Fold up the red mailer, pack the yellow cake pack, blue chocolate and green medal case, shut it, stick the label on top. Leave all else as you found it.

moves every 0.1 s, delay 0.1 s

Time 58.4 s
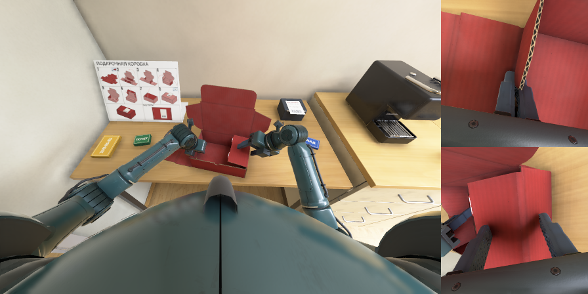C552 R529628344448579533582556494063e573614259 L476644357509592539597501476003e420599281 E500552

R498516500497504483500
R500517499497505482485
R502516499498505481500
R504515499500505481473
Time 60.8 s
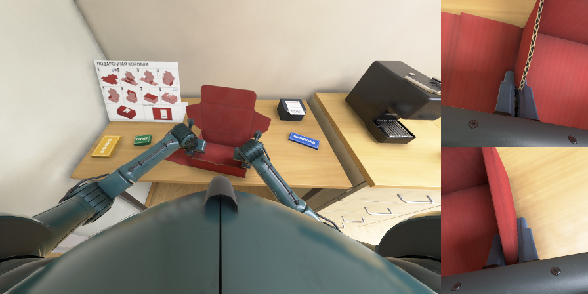C552 R533643343511589545597500476010e570614261 L476644358509592539597501476003e421599282 E500552

R498513504 L500497498
R497513504 L498481499e492493504
R498512503501501500500 L499464502
L500458501
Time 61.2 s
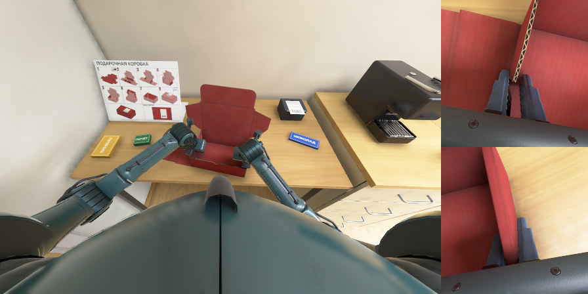C552 R533643343511589545597500476010e570614261 L476641356510592538597500475016e419598282 E500552

R501512504 L496460502500500500484
R507512517 L479473513499500501500
R513512529 L462489525497500502500
R512512524 L452505529495499503500
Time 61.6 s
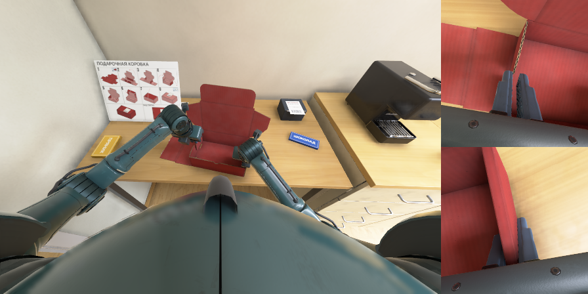C552 R533643345510589545597501476009e569614262 L473625358509592538597500475003e416593287 E500552

R507512509 L450516525495499503500
L451524520495499504500
L452530517495499504500
L454535515495499503500
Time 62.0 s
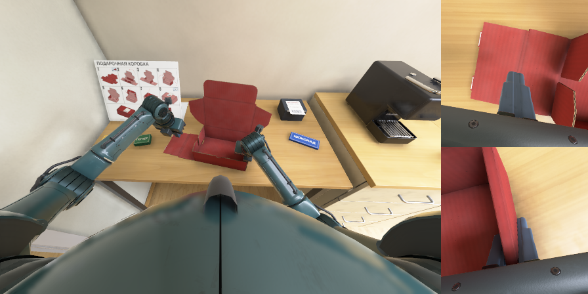C552 R535643350510589545597501476009e570613265 L452629368505595531597503476000e411588288 E500552

L458535512496500503500
L474523507497500502500
hold
hold
